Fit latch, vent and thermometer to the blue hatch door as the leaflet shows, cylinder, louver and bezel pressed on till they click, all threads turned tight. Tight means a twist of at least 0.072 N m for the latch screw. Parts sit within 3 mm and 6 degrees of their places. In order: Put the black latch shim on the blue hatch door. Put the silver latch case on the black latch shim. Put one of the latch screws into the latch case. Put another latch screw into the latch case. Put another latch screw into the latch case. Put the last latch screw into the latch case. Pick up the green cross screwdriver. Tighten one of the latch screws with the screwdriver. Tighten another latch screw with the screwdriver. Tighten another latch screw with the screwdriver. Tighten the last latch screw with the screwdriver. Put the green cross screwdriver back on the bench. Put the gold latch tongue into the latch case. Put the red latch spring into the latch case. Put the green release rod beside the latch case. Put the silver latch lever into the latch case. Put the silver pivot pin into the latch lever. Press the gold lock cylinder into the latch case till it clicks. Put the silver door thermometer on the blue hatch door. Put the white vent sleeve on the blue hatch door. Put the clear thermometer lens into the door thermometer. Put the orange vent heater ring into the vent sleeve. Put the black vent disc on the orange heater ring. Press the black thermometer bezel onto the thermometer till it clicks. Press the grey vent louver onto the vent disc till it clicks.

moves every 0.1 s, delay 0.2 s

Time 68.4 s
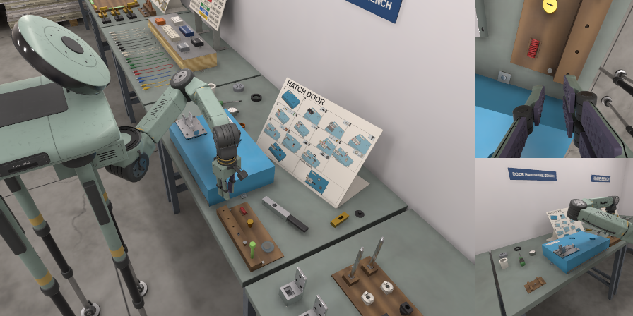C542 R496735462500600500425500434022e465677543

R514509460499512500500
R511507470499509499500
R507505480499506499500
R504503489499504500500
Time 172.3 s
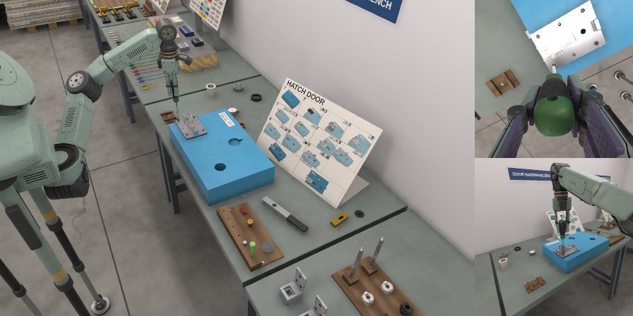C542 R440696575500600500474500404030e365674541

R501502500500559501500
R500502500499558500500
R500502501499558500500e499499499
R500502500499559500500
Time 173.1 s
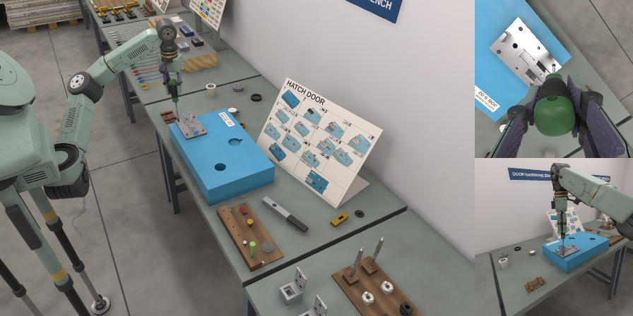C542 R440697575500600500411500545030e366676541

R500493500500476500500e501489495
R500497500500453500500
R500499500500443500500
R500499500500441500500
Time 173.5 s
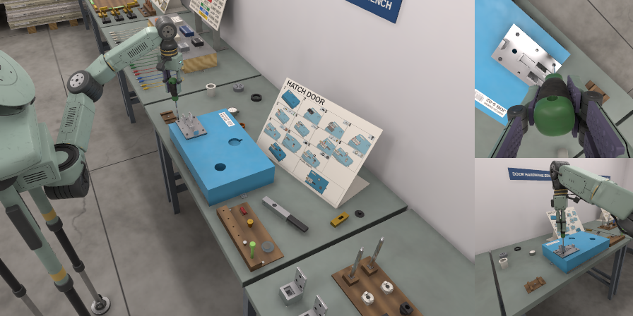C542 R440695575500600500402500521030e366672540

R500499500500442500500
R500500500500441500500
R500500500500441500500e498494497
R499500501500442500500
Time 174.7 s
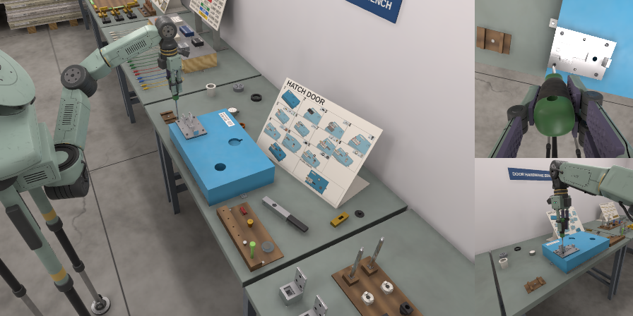C542 R440694575500600500579500439030e365665536

R500500499500440500500
R500500499500440500500e500497498
R500499500500441500500e501502501
R500500500500442500500e500502501
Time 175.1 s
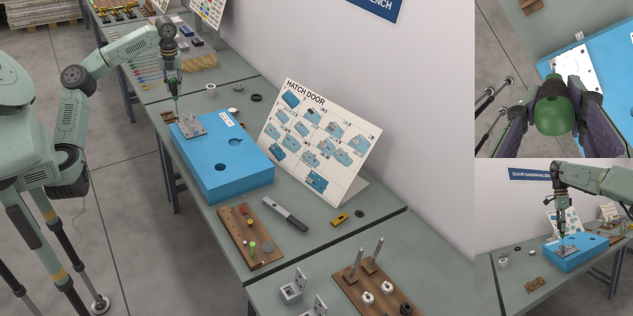C542 R440694574500600500597500525030e364665536

R500500500500440500500e500500501
R500500500500446500500e501502502
R500500500500467500500
hold
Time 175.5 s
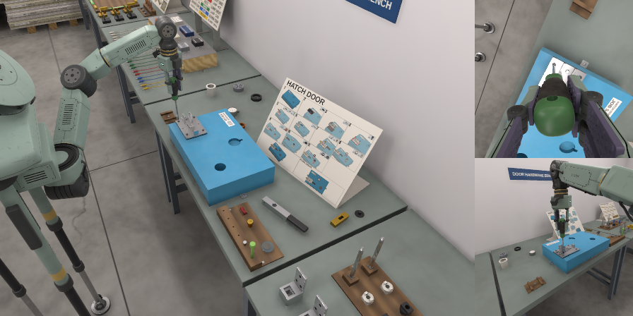C542 R440694574500600500545500589030e364666536

R500499500500498500500
hold
R500500500
R500501500
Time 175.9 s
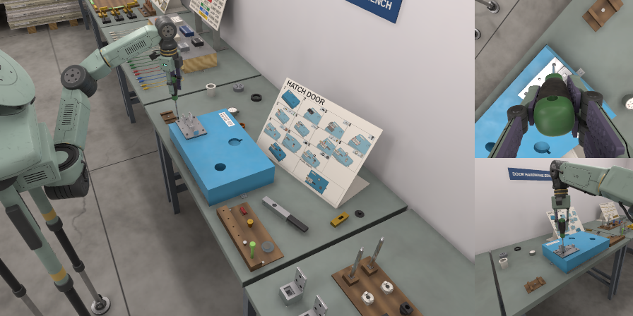C542 R440694575500600500535500594030e365666536

R500505499
R500508499500504500500
R500506500500525500500
R500503500499547500500
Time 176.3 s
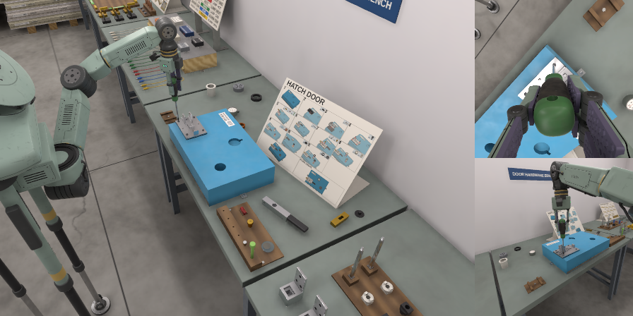C542 R440696574500600500537500593030e364666537

R500502500499557500500
R500502500499560500500
R500502500499560500500
R500502500499559500500
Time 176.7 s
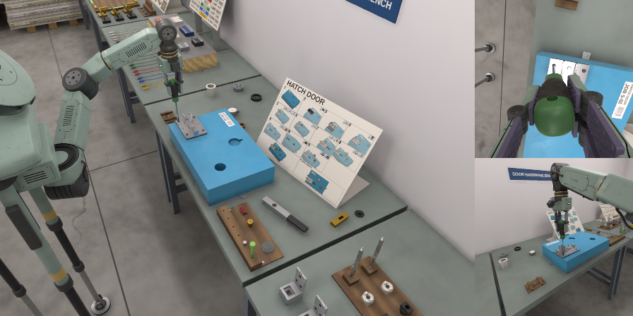C542 R440697574500600500592500539030e364670539

R499502500499558500500
R500502500500559500500
R500502500500560501500e501501501
R500502500500559501500
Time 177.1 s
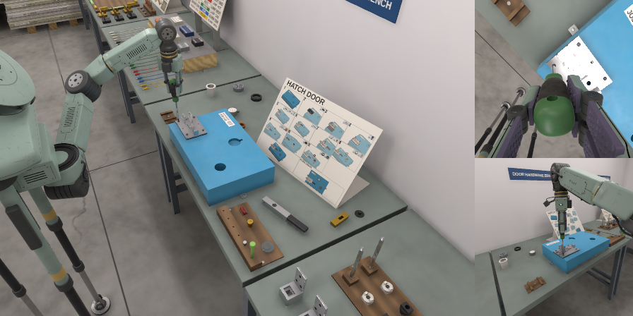C542 R440697574500600500588500453030e365674541

R500502501499558500500
R500502501499559501500e501499499
R500502501500560501500
R500502500500560500500
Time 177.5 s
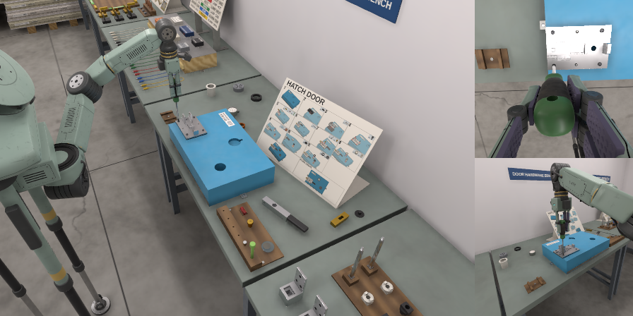C542 R440697575500600500530500404030e365675541

R500502500500559501500e501501500
R500502500500560501500e499495498
R500502500500559500500
R500502501499560500500e501502501
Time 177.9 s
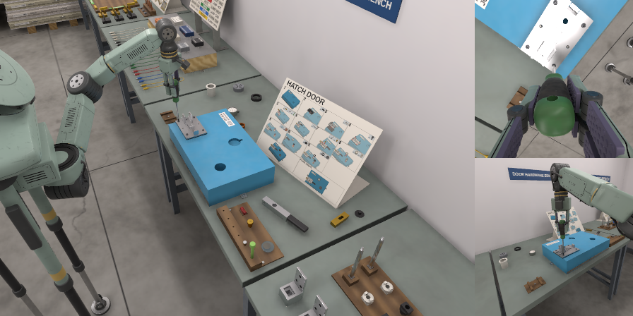C542 R440697574500600500444500417030e366675541

R501502500500560501500e501497498
R501502500500559501500
R500502500500559500500
R500501500499554500500e498498499
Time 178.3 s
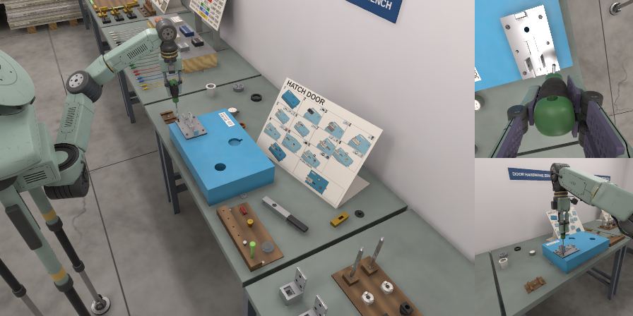C542 R440697574500600500400500505030e366674541

R500497500500534500500
R500493500500508500500
R500493500500477500500
R500496500500453500500e499488494
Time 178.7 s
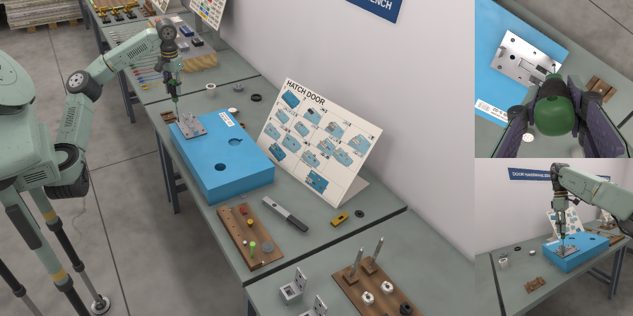C542 R440695575500600500415500552030e366673540

R500499500500444500500
R500499500500442500500
R500500500500442500500e499496498
R499500500500441500500
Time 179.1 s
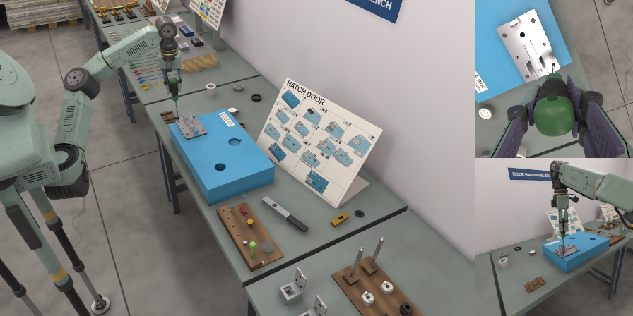C542 R440695575500600500403500476030e365668538

R500500500500442500500
R500499500500440500500
R500499500500441500500e499498499
R499500500501441500500
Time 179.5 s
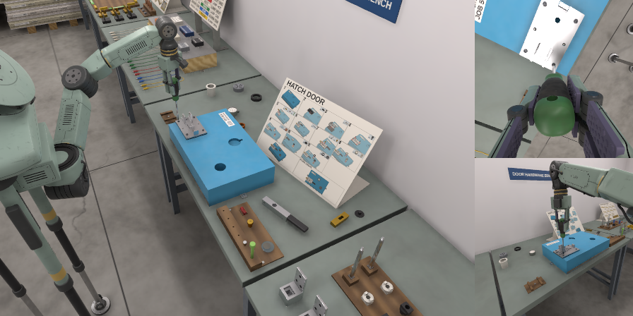C542 R440695575500600500448500414030e365667537

R500500500500441500500e499499499
R500499500500441500500e501501500
R500500500500441500500
R500500500500440500500e500501501
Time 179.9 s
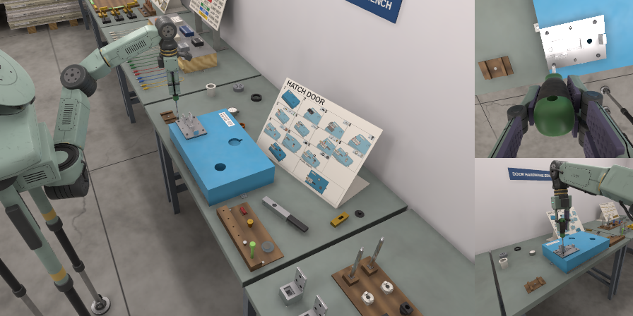C542 R440694575500600500544500410030e365666536

R499499500500440500500
R500500500500441500500e500503502
R500500500500442500500
R500500500500441500500e500499499
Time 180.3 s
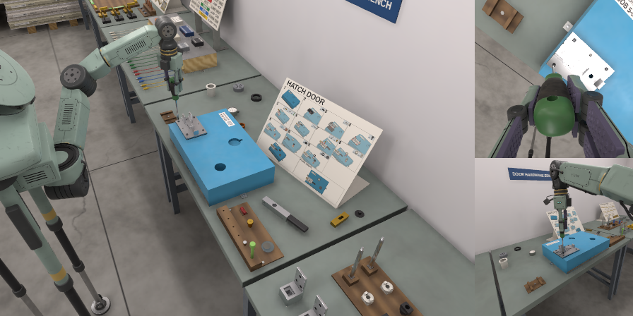C542 R440694575500600500598500479030e364666536

R499499500500441501500e501502501
R500500499500441500500e501503502
R501500500500442500500
R500500500500445500500e501501501
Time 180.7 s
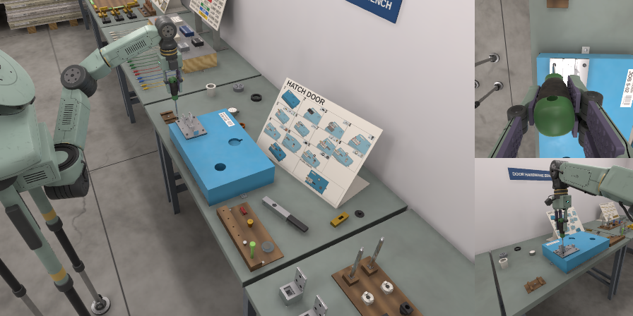C542 R440694575500600500577500563030e364666536

R500499499500467500500
R500501500500488500500
R500500500
hold
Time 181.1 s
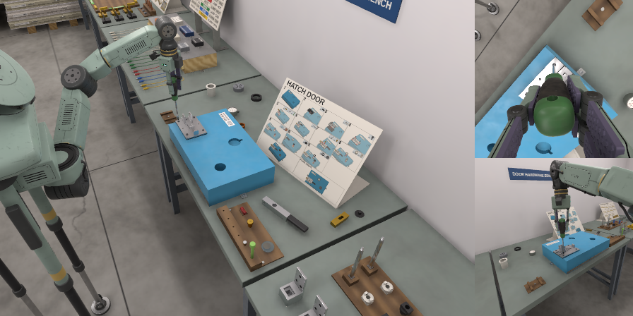C542 R440695574500600500535500594030e365666536

R500500500
R500504500
R501508500500504500500
R500506500500525500500e499511506
R500502500500547500500
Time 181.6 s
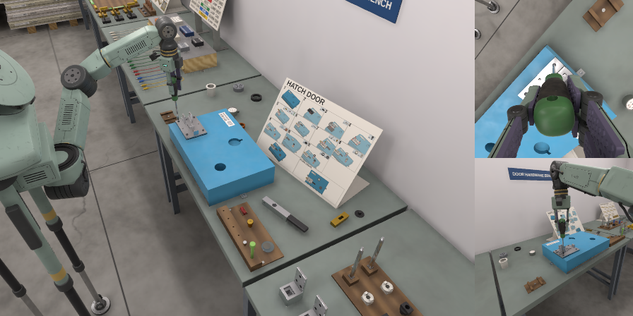C542 R440696574500600500535500594030e364667537

R500501500500557500500
R499501500500559500500
R499501500500558500500
R499501500500559500500
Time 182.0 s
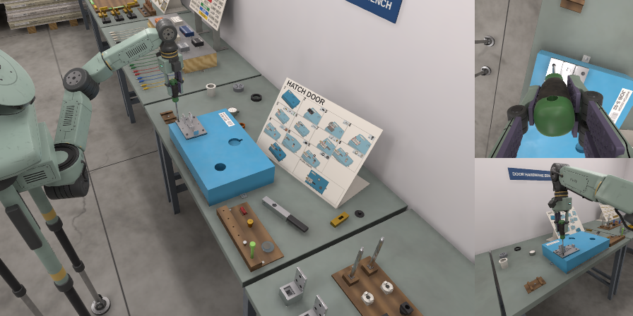C542 R440697574500600500587500549030e364671539

R500501500500560500500
R500501501500559501500e502503501
R500501501500559501500e501499499
R499501501500558500500
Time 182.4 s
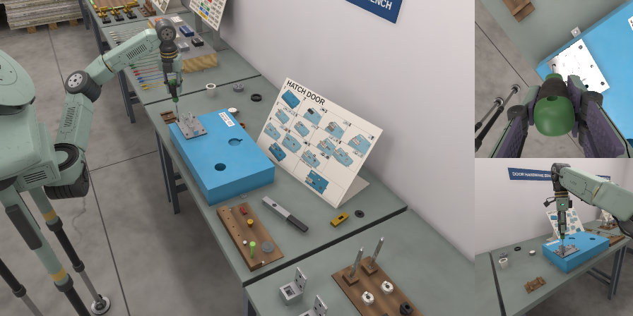C542 R440697574500600501592500462030e365674541

R500501501500558500500e500501501
R500501501500558501500e501497499
R501501500500559501500
R500501500500558500500
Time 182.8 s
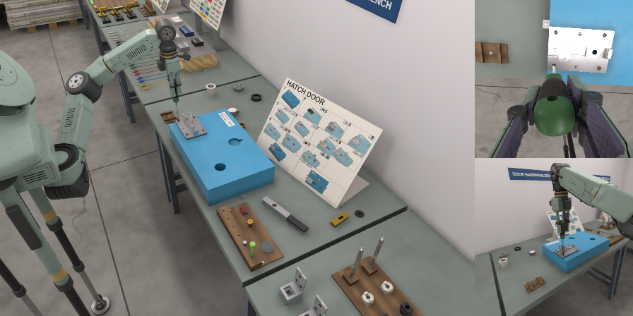C542 R440697575501600500528500404030e365674541

R500501500500560500500e499497499
R500501500500558500500
R501501500500558500500
R501501500500559501500e500497498
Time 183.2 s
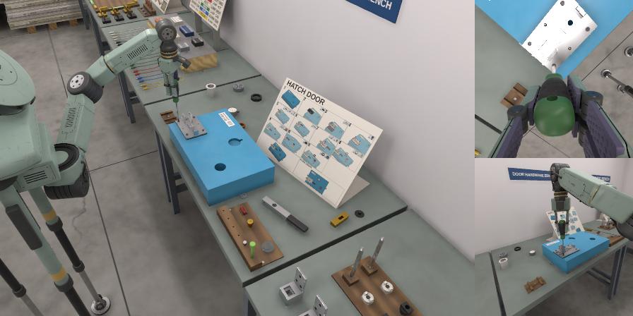C542 R440697575500600500443500418030e365674541

R500501500500559500500
R500501500500558500500
R500501500500558500500e500501500
R500500500500556500500e498495497
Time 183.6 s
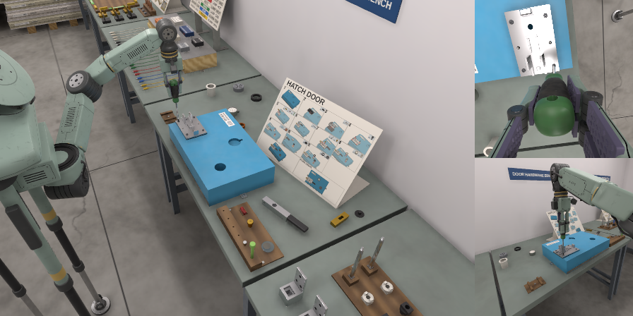C542 R440697575500600500400500492030e366675541

R500496499500535500500
R501492500500508500500
R500493500500477500500
R500496500500453500500
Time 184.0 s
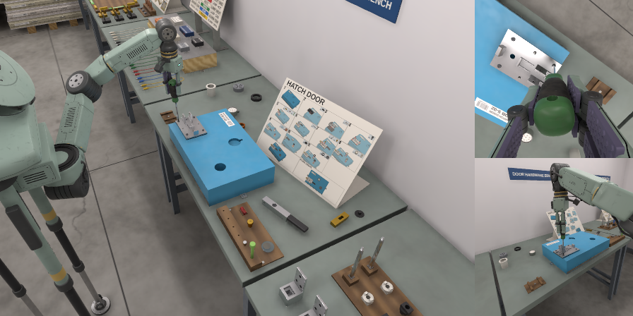C542 R440696575500600500415500553030e366674540

R500499500500444500500
R500500500500443500500
R499500501500441500500
R500499500500441500500
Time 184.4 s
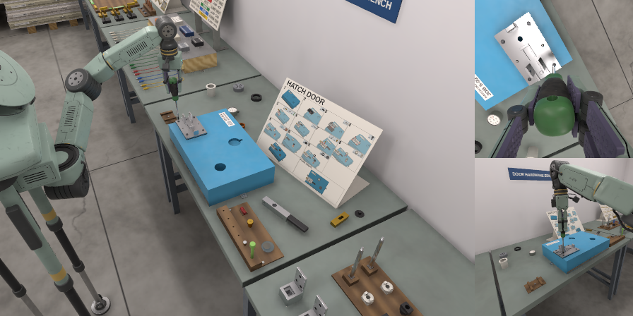C542 R440695574500600500401500487030e365670538

R500499500500441500500
R500499500500442500500
R499500500500442500500e498497498
R499500500500441500500e499501501
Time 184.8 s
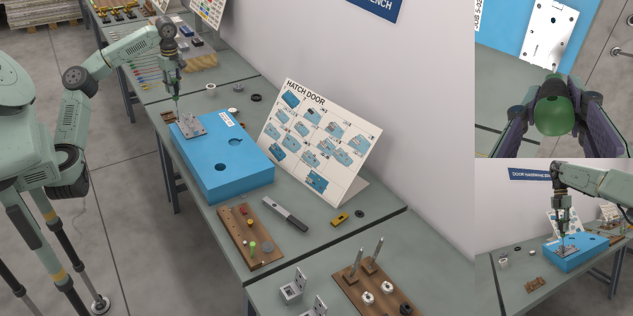C542 R440694575500600500449500414030e365665536

R500500500500440500500
R500500500500442500500e500502501
R500499500500443500500
R500500500500442500500e500502502
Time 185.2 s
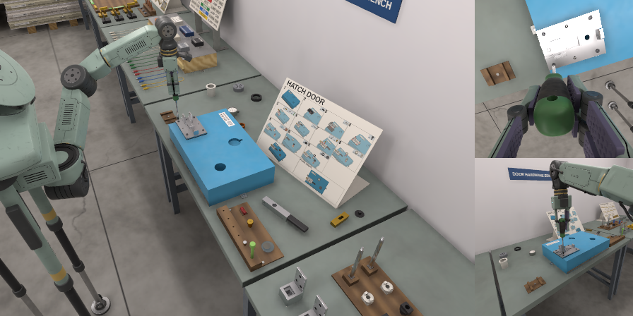C542 R440694575500600500536500407030e365666536

R499499500500440500500
R500500500500442500500e499498499
R500500500500441500500e501502501
R500500499500440500500
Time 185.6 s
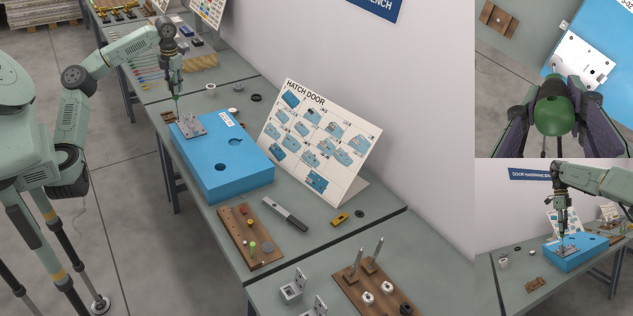C542 R440694575500600500595500468030e364665536

R500500500500442500500e500498499
R500499500500442500500e501504503
R500500500500442500500
R500500500500444500500e501500500
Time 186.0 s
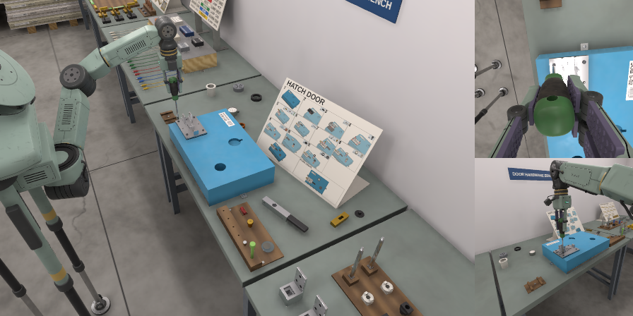C542 R440694575500600500589500545030e364665536

R500499499500465500500
hold
hold
R500500500500500500500
